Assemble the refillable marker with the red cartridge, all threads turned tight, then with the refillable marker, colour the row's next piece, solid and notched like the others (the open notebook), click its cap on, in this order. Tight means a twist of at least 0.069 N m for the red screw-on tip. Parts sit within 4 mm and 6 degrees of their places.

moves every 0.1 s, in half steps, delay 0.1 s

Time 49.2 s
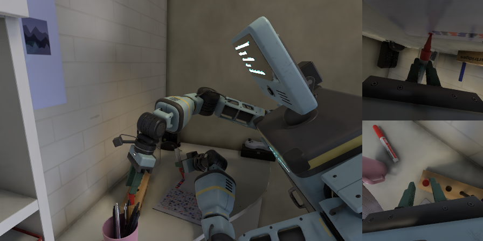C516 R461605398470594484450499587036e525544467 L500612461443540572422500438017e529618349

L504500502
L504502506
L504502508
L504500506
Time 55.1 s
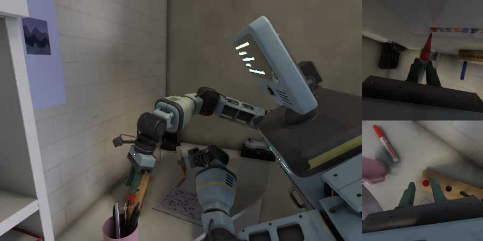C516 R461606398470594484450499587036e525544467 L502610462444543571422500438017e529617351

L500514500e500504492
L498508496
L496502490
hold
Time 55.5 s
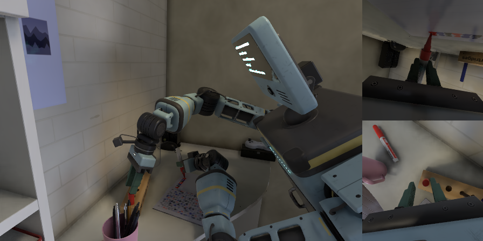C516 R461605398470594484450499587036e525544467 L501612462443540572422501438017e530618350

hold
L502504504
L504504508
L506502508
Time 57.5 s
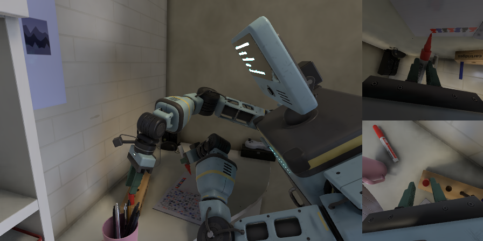C516 R461605398470594484450499587036e525544467 L506607459450559563422500438017e526611355

R501530512 L483488481503506526500
R502536510498498498500 L475486473504508540500e484498447
R500532506 L475482469502508546500
R498530502500500500500 L479484471502506540500
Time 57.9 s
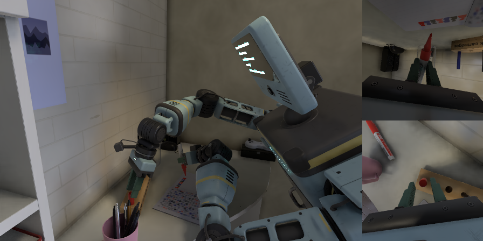C516 R461610400471594483450500587036e525546469 L503605456443548566420487441017e524611349

R500526500 L485490479501504530500
R502516500 L491496488499502516500
L498498496500500506500
R500500500
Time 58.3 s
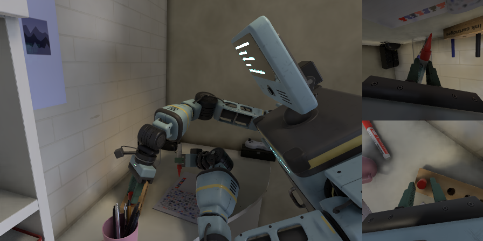C516 R461616400471594483450500587036e524549469 L499603451436534569423470443017e523612341

hold
hold
R500500500500500500464
hold
hold
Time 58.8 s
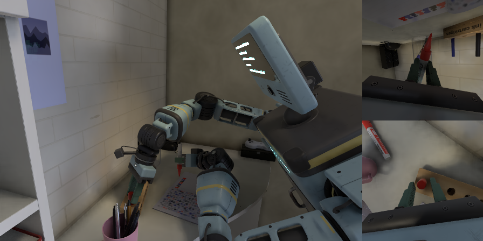C516 R461616400471594483450500587032e524549469 L499603451435533569424470443017e523612341

hold
hold
hold
R500492500 L494498494500500508500
R500476500 L485490481497502526500
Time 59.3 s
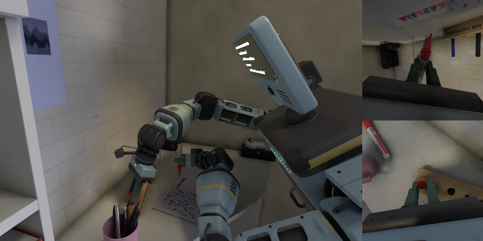C516 R461616400471594483450500587019e524549469 L499603451435533569424470443017e523612341

R500452498e506474498 L473486467488502548500e486486457
R500428496e510462496 L466484452471502565500e476468447
R501410488e511458488 L460484448455500572500e470448449
R503406474e509458474 L458488448439498571500e468432457
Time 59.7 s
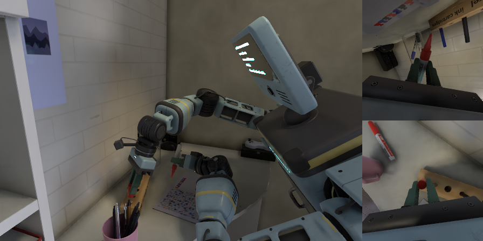C516 R461606400471594483450500587019e526544469 L494601445428518567437442448017e520609333

R505416466e507464466 L460490448429496569500e468422465
R505438466e505474466 L460492448423494567500e469418471
R503462476 L458494448421492563500e475418477
R501484488 L458494448419490560500e481420483
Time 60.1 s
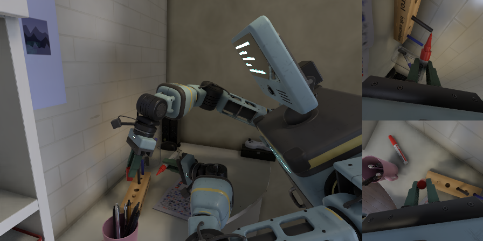C516 R461590395471594483450500587019e527537462 L487599435421509560475405481017e513593325

L458494448417490558500e485418487
L460494448416488554500e488418493
L460496456418488546500e492422500
L461500472424488537500e495434514
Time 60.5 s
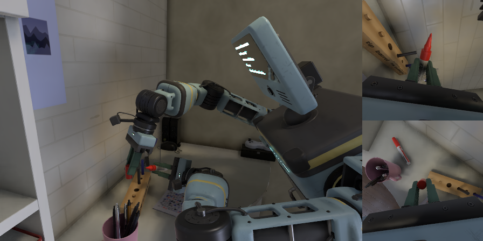C516 R462587392471594483450500587019e527536461 L477598423413503549523414546017e510575322

L458504488433490523500e499442528
L456508502437494513500e500444536
L453512512438496507500
L453514514438498503500
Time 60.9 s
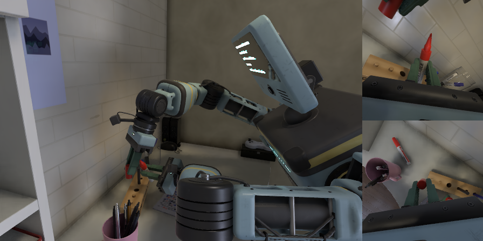C516 R462587392471594483450500587019e527536461 L467598419409507541534455583017e509562326

L457510514442500501500
L464510510450500502500
L476506507464500500500
L490502504
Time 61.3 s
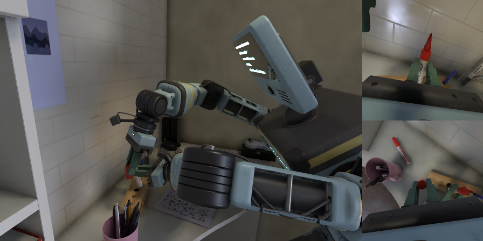C516 R462587392471594483450500587019e527536461 L458601422408520534534495594017e510553335

L498502502496502500500
hold
hold
R500498506 L500504498e500494504
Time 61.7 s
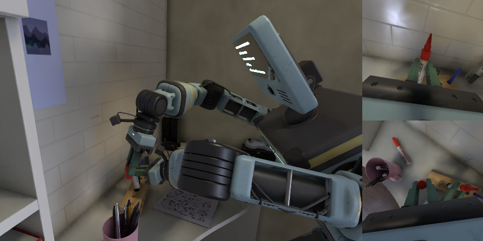C516 R462587392471594483450500587019e527536461 L457602423408522533535502594017e511551337

R500496510 L500508498e500502502
R499494514 L500510498e498510504
R499492518 L498512498500498502500
R499492522 L494510502
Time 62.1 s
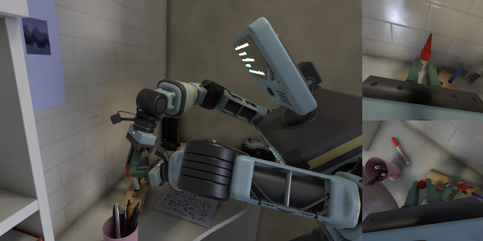C516 R461586394471594483450500587019e528536462 L456603422408522533534502594017e511552337

R499488524 L492502504500500502500
R501490524 L500500500504500510500
R499490522e505490518 L508502494507500520500
R499492520e503490514 L514506495509500526500
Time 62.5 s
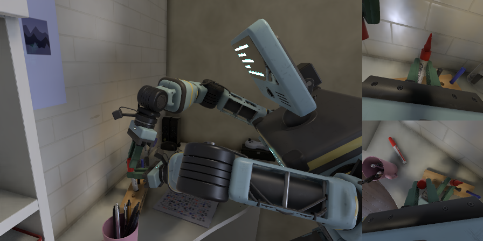C516 R461584398471594483450500587019e528536466 L455604423408520533534502594017e510554338

R499494518e503492512 L514508495507500524500
R499498514 L512512497503500514500
R498496508 L506514496
L502512498500500498500
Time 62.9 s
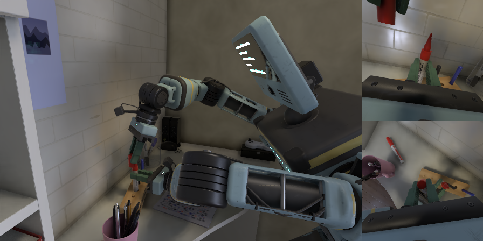C516 R461582403471594483450500587019e529534469 L459604422406500534534502594017e510558340

hold
hold
hold
R500500500
R500500510 L500504500
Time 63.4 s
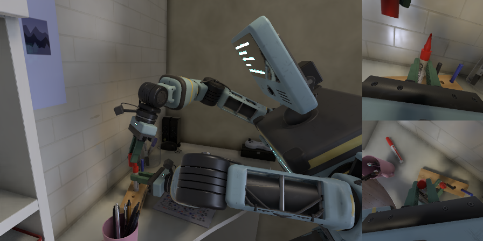C516 R461582403471594483450500587019e529534469 L459605421406501534534502594017e510559339

R499500524 L500510500
R498500538 L500516500
R500502546 L500518500
R500506548 L500518500
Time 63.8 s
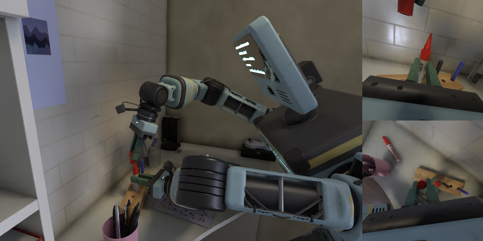C516 R461582407471594483450500587019e530534473 L459607421406501534534502594017e510561340

R498514544 L500514500
R498518536
R499520530e505504522 L500502500
R499516520
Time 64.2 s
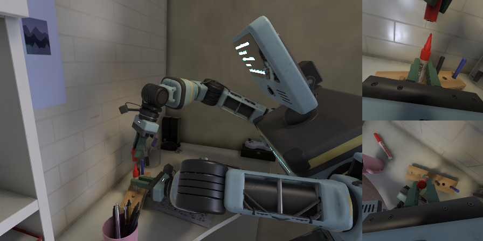C516 R461585417471594483450500587019e532536481 L459610421406501534534502594017e510563340

R500508508
hold
hold
hold
R500514498500500498500
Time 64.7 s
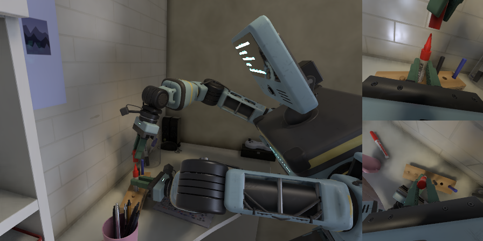C516 R461587419471594483450500587019e532536483 L459610421406501534534502594017e510563340

R498530498
R498536498
R500530500
R500524502
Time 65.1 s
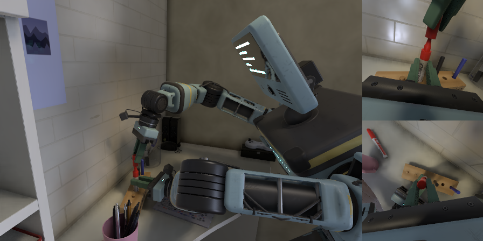C516 R461592419472594483450500587019e531539483 L459610421406501534534502594017e510563340

R500518500
R500510500
hold
hold
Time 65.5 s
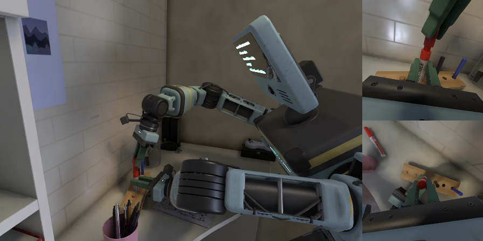C516 R461594419471594483450500587019e531540484 L459610421406500534534502594017e510563340

R500500500
R500492500
R498490500
hold
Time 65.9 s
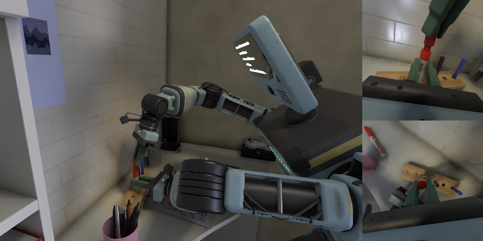C516 R461593419472594483450500587019e531540483 L459610421406501534534502594017e510563340

R500498500
hold
hold
R500500502496502510500e511492519
R502500502489502520500
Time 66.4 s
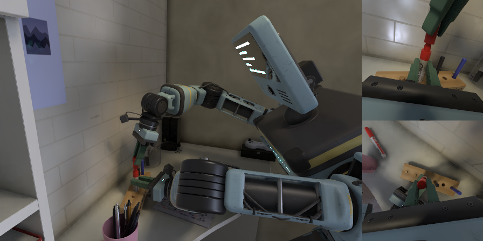C516 R461593419471594483450500587019e531540483 L459610421406501534534502594017e510563340

R506500504487500519500
R504502504489500516500
R502506500494500510500
R500508498
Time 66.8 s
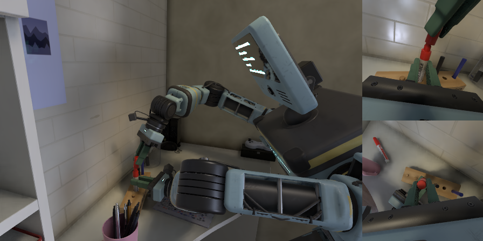C516 R462593420458588476451501587019e535539491 L459610421406501534534502594017e510563340

R496506498
R492504498502500498500
R492502496506500490500
R494502496509500484500
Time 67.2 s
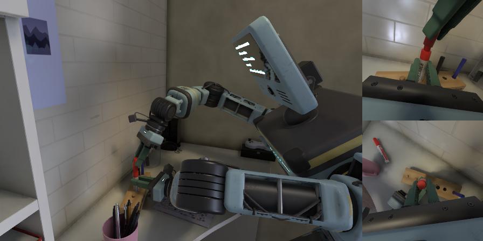C516 R461594419459588476451500587019e534540491 L459610421406501534534502594017e510563340

R496502498511500482500
R498502498511500482500 L502502500
R500504500507500488500
R502506500
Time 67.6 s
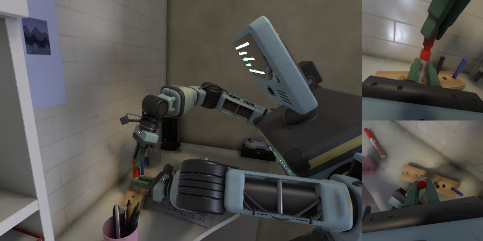C516 R461595419471594483451500587019e531540484 L459610421406501534534502594017e510563340

R502506502
R502502502
hold
hold
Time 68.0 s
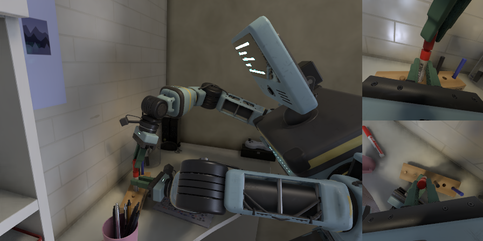C516 R461596419472594483451501587019e531540483 L459610421406500534534502594017e510563340

R500510500
R500522500e498502498
R500528500
R500530500
R500532502
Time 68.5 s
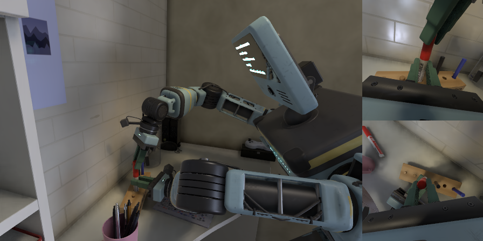C516 R461597419471594483451501587019e531540484 L459610421406500534534502594017e510563340

R500530502
R500522502
R500510502
R500504502
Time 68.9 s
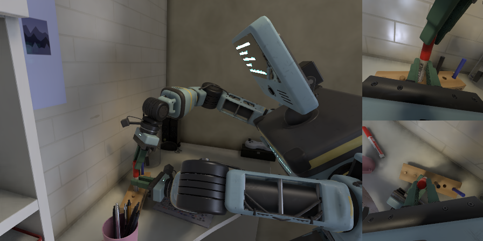C516 R461597419470594483451500587019e531540484 L459610421406500534534502594017e510563340

R500500500
R500496500
R500494500
hold
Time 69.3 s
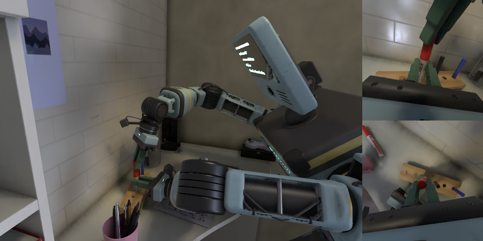C516 R461597419471594483451500587019e531541483 L459610421406500534534502594017e510563340

hold
R500494500500500500517 L500502498500500500515
hold
L498502500
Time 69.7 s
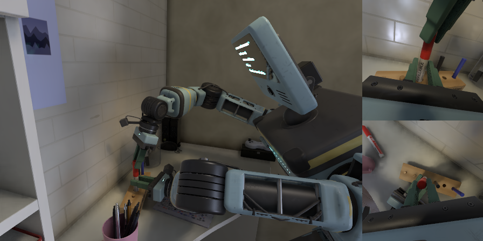C516 R461596419471594483451500587027e531540483 L459610421406501534534502594029e510563340

hold
R500494500 L512498497
R500478500 L535496488
R506458502 L555492480
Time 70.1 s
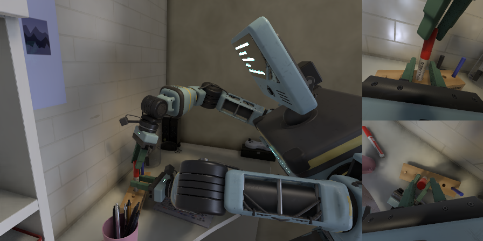C516 R461595419472594483451501587036e531540483 L460610421406501534534502594032e510563340

R512446507e512472505 L569486477e500480490
R520442511e516468509 L569482479
R525442515e519468515 L557484482
R525450515 L537490488
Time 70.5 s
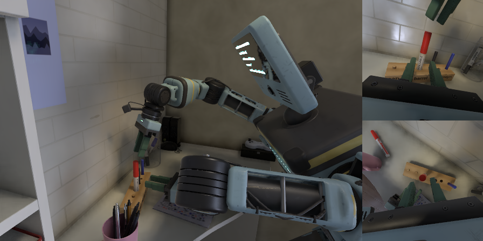C516 R463585420472594483451500587036e533535484 L473607416406501534534502594032e510559337

R520462511 L514494495
R512478507
R504490504
hold
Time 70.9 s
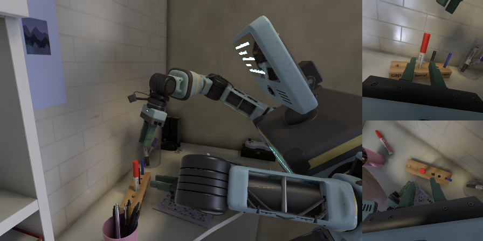C516 R468576423472594483451500587036e537531487 L478606414406501534534502594032e510559337

hold
hold
hold
hold
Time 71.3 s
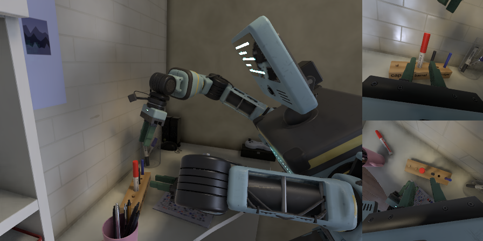C516 R468576423472594483451500587036e537531487 L478606415406501534534502594032e510559337

hold
hold
hold
hold
